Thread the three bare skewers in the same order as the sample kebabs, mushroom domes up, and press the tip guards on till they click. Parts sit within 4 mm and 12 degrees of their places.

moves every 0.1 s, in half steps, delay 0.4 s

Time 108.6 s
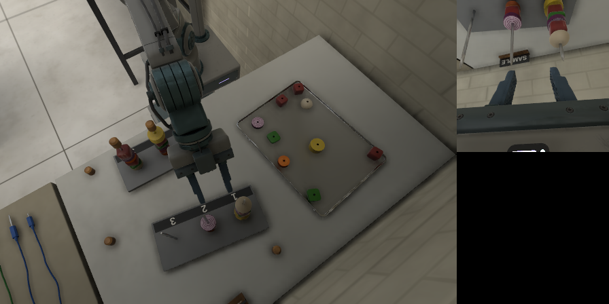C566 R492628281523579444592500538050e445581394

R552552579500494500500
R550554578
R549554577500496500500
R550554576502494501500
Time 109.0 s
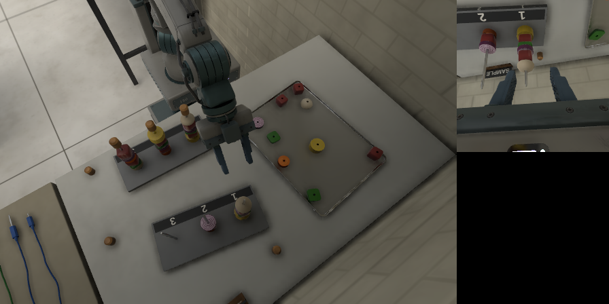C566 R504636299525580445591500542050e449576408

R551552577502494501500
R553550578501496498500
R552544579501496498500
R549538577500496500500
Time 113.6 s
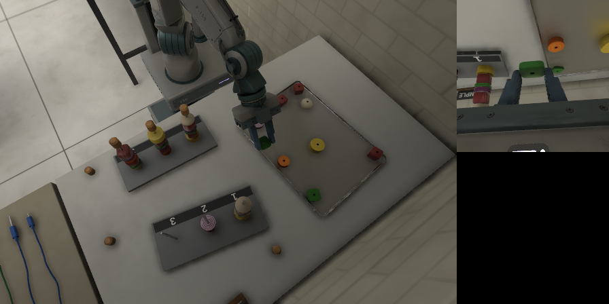C566 R522654318528580446589500546033e453574413

R444456421500506500500
R443460418499506502500e475520447
R441464417497506501500e474524444
R441470417
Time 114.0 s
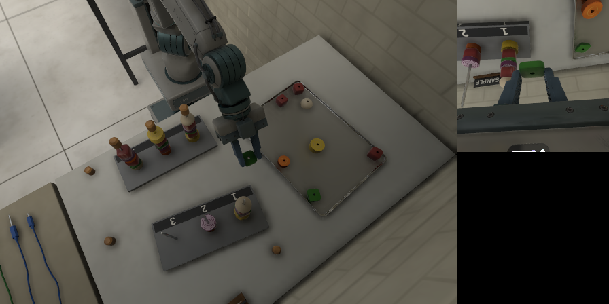C566 R509642301526580446591500542034e449576407

R442476420500504500500
R450484429
R463494447
R480498470
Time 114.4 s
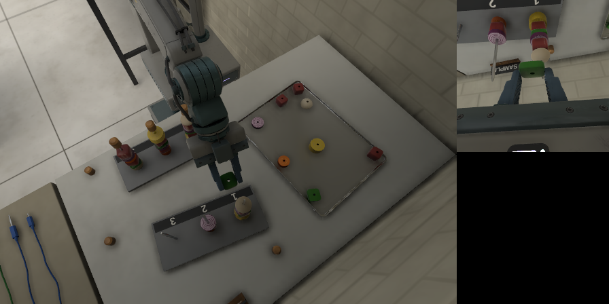C566 R496633284523580444592500538034e444580396

R492500489
R498500499
hold
hold
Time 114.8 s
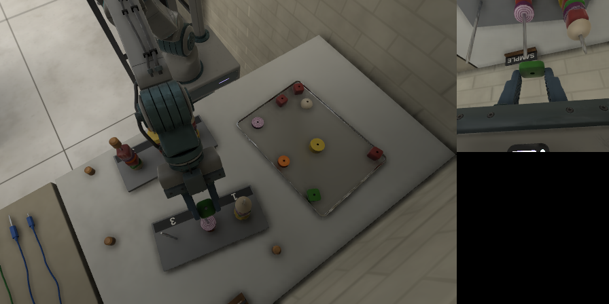C566 R486630269522580444593500537034e440587384

hold
hold
R502500501
hold
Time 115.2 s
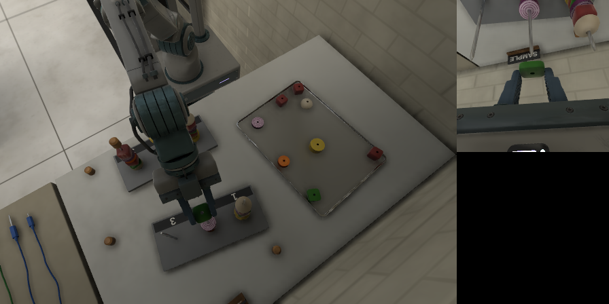C566 R484630268522580444593500537034e440588383

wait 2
R501510498
R501522498
R501526498
R499522497
R498520499
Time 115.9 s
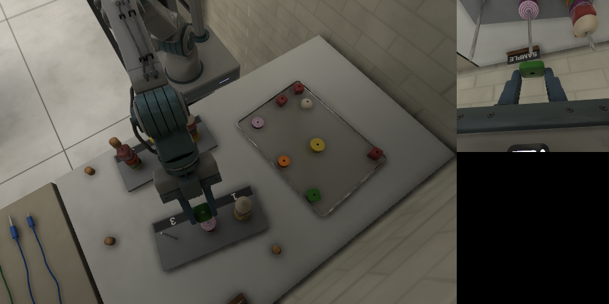C566 R485630268522580444593500537034e440588383

R500520500
R500526500
R500540500
R500558500
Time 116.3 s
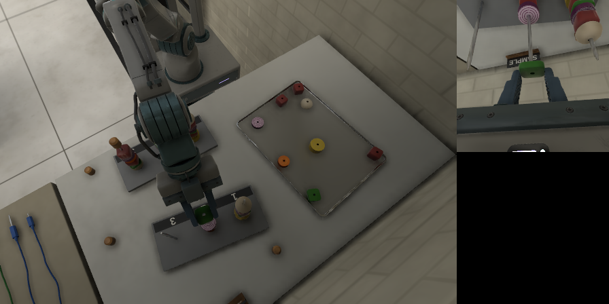C566 R485635267522580444593500537034e440588383

R500572500
R500574500
R500568500
R502550501
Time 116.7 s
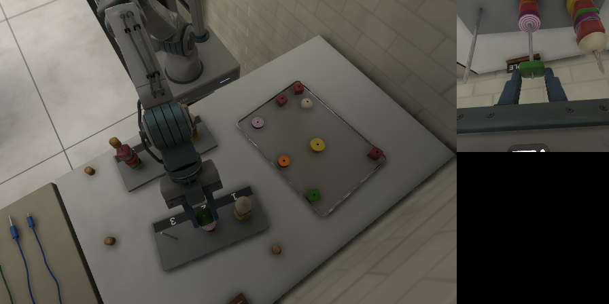C566 R485641267522580444593500537034e440588382

R502532501500500500518
R501514503
hold
R498498499
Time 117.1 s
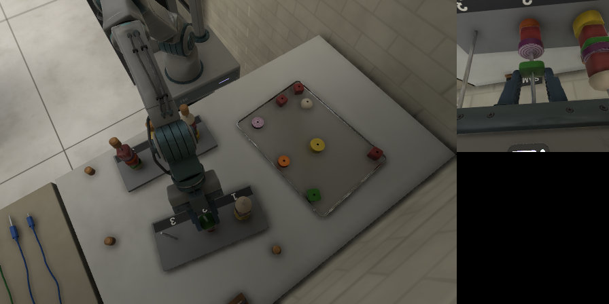C566 R485655267522580444593500537034e439590380

hold
hold
hold
R499484502e493498505
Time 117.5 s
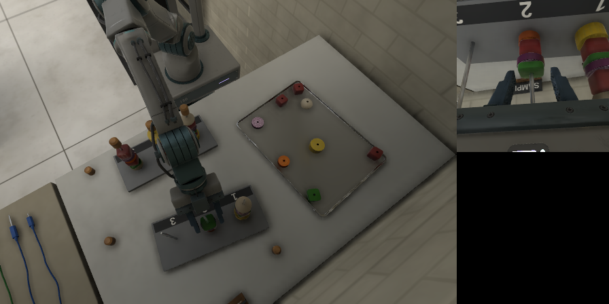C566 R485661267522580444593500537052e440591379

R498464503e492494510
R498434508e496488519
R499414511e500484525
R499402513e502482526
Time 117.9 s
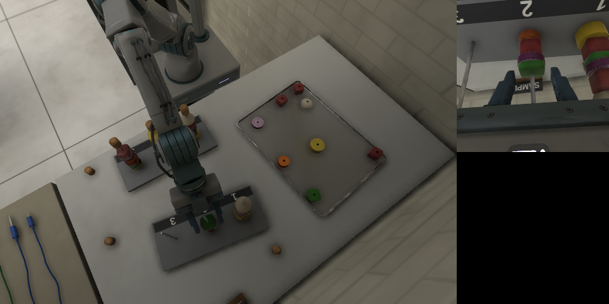C566 R485660267522580444593500537052e439591379

R506400517500500500494e506482526
R517410535
R530424553500498500500
R538446572500496500500
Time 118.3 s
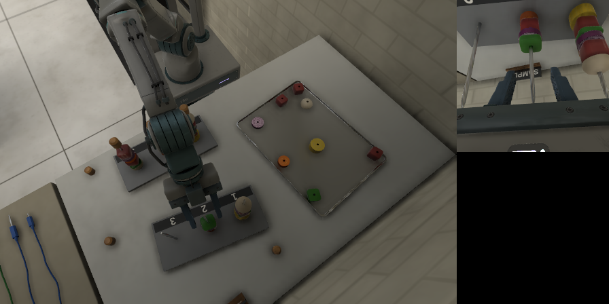C566 R484645269522580444593500537052e439588383

R543468583500496500500
R548488591500494500500
R549502593500494500500
R546514590500494500500
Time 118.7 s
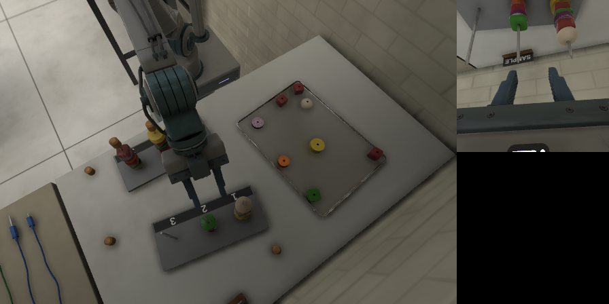C566 R489627278523580444593500538046e441583391

R546520590500494500500
R547524588502492501500
R547528588503492499500
R545532587501492498500
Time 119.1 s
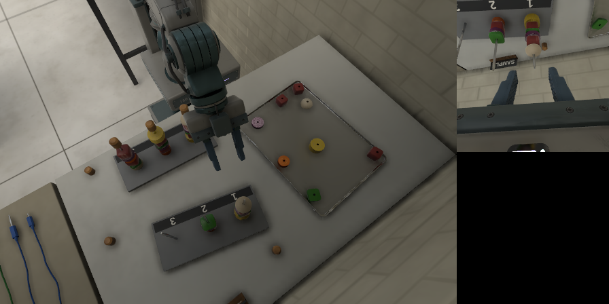C566 R500625297525579444591500541046e446576407

R545534587500494500500
R545536587500494500500
R545538584502492501500e533504569
R543540583502492501500e529506564
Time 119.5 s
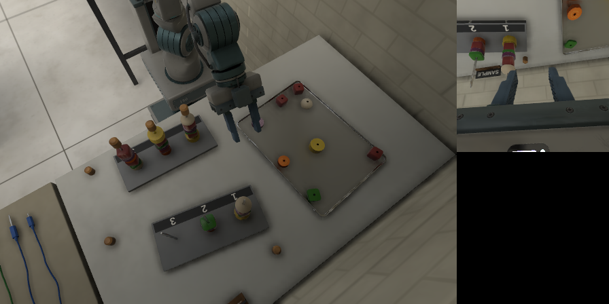C566 R510630317528580446589500546046e453572424

R544542582500492500500
R545542584500494500500
R543544583500494500500
R544546582500494500500
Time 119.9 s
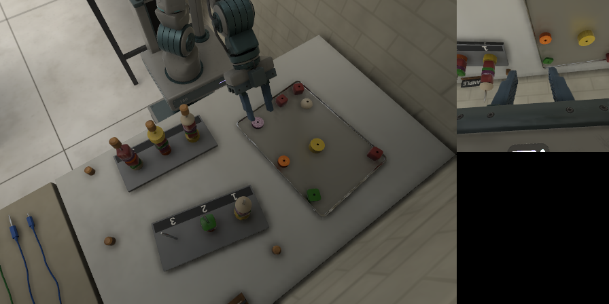C566 R520638335531580448586500551046e460572440

R542546581503494499500
R541546578
R538544572500496500500e502506522
R531534556e493502508
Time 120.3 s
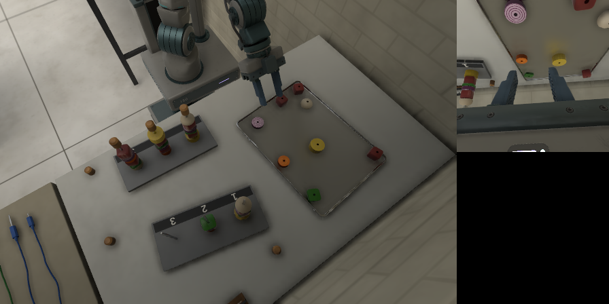C566 R530648353533579449584501555046e464574452

R520524538e494498499
R510512519e497498498
Re499500497
hold
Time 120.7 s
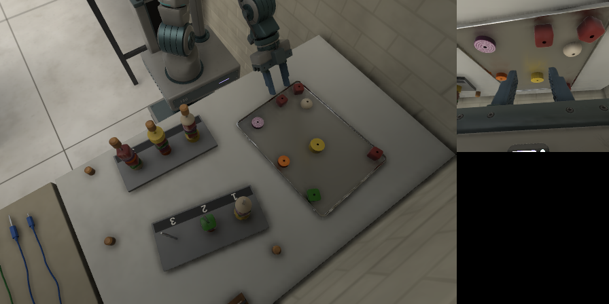C566 R539657370535580450582501558046e465576460

hold
hold
hold
hold
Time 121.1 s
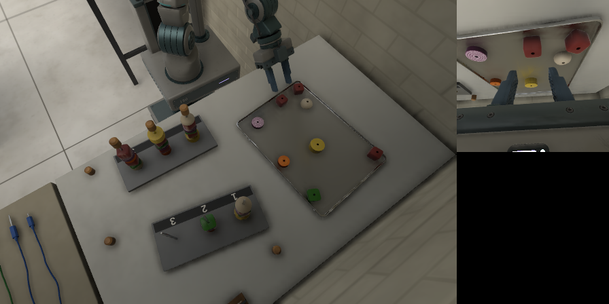C566 R541660373535580450582500558046e465576460

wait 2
R506512490
R512528482
R516552479
R513566484
R508560490
R502542497
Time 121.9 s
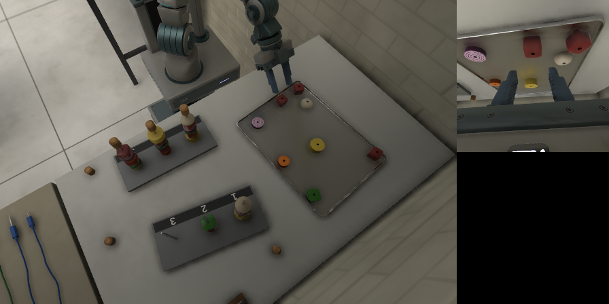C566 R542661372535580450582500558046e465575458

R498522499
hold
hold
R499500502502502501489
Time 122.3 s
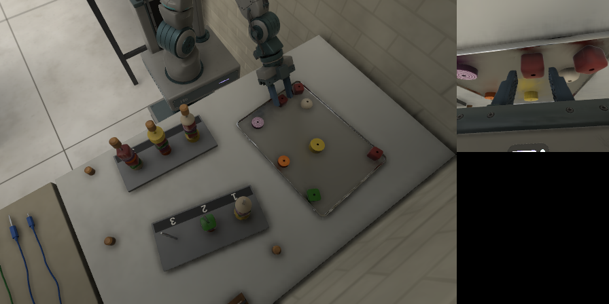C566 R544673369535579450582500558046e474576451

hold
R500500500500500500500
hold
hold
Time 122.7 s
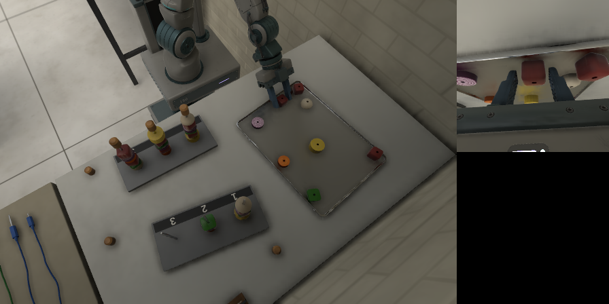C566 R544675369535579450582500558045e476576450

hold
R500498500500500500497
R500498500500500500496
R500500500
R500500500500500500497
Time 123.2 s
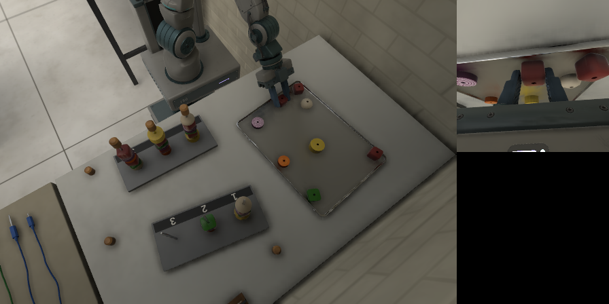C566 R544675369535580450582500557035e476576450

hold
R500500500500500500496
R500492500500500500509
R500478500
R495460488
R482444467
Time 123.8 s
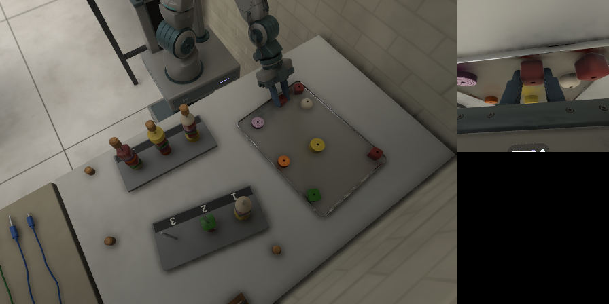C566 R544675369535580451582500557030e476576450

R468438446
R458442431500502500500
R456448423500504500500
R453452419500506500500
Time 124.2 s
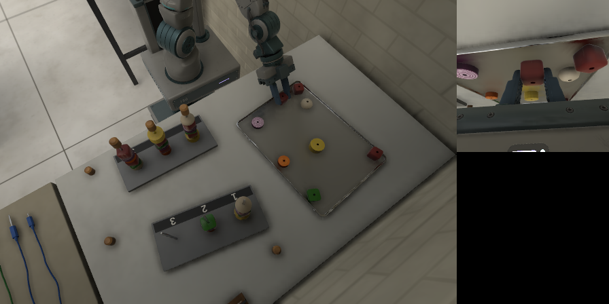C566 R544671368535580450582500557030e473575451

R453454419498506499500
R453456419498506499500
R454458417500506500500
R451460415499508502500
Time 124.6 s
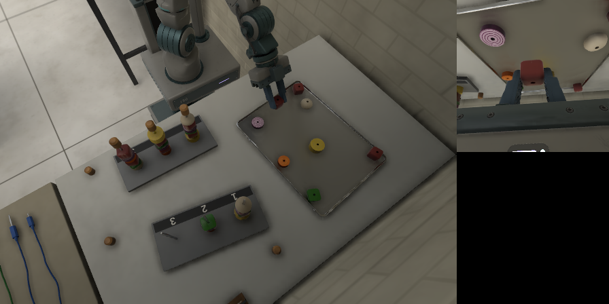C566 R535658354534580450583500556030e464573443

R451460415500508500500
R453462416500508500500
R453464416500508500500
R451464415498508499500e463510436
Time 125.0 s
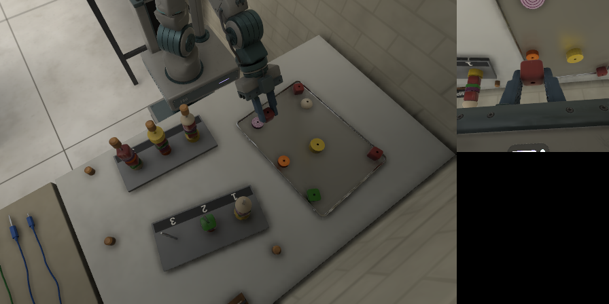C566 R525649336532580449585500553030e458572434

R451466415498508499500
R450468413498508499500
R454470415500508500500
R452472414499506502500
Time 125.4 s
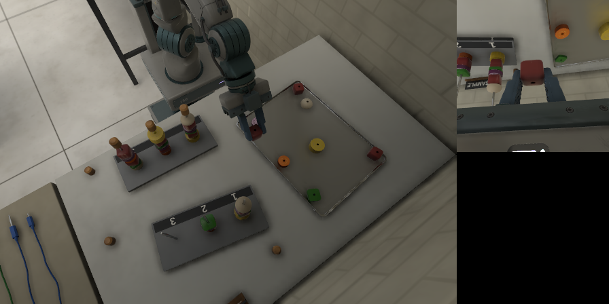C566 R514641318528580447588500547030e451573422

R451476411497506501500
R451478411498506499500
R452480414500506500500
R450486413500504500500
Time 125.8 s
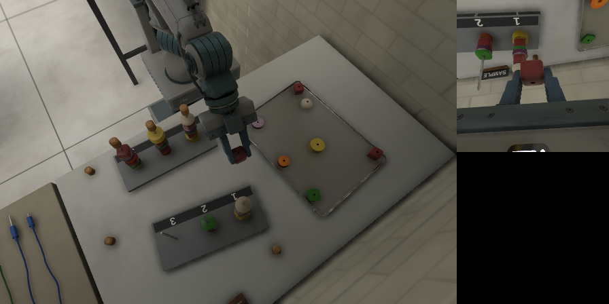C566 R503634300526580446591500542030e444576407

R458492424498504499500
R469496444e489530455
R483498470
R491500488
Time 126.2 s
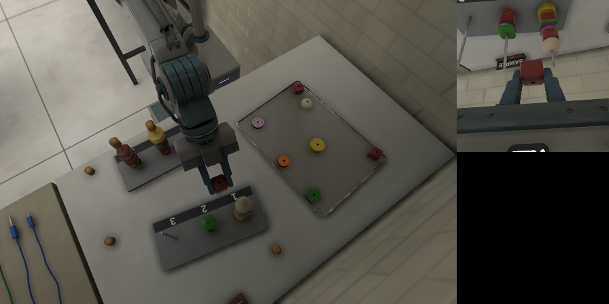C566 R492629280523580444592500538030e440582393

hold
hold
hold
R501514498
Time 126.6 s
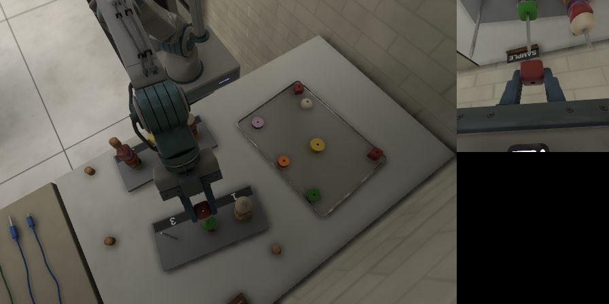C566 R485628268522580444593500536030e437589382

R501526498
R501530498
R499524502
R499522502
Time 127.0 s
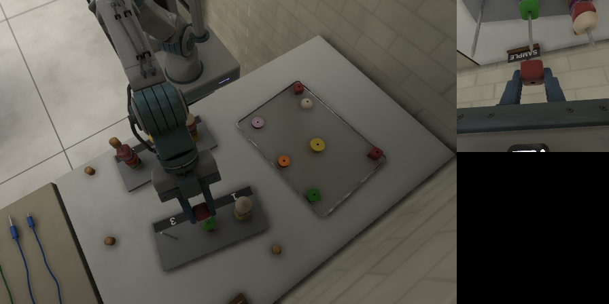C566 R484628268522579443593500536030e437589382

R500526500
R500544500
R500562500
R500574500
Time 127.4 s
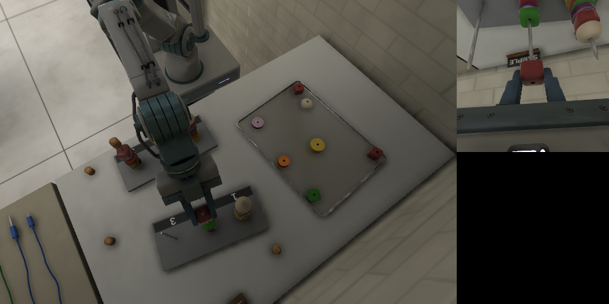C566 R485634268522579443593500536030e437589382

R500578500
R500562500
R500540500500500500517
R502518501
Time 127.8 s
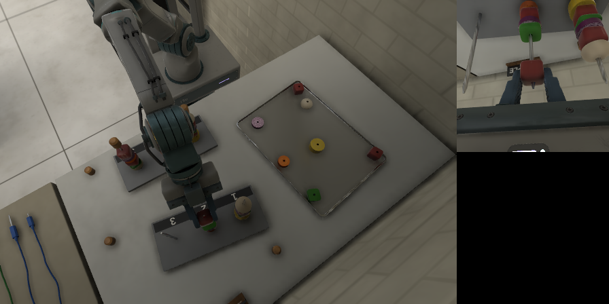C566 R485643267522579443593500536030e436590381

Re493504496
hold
hold
hold
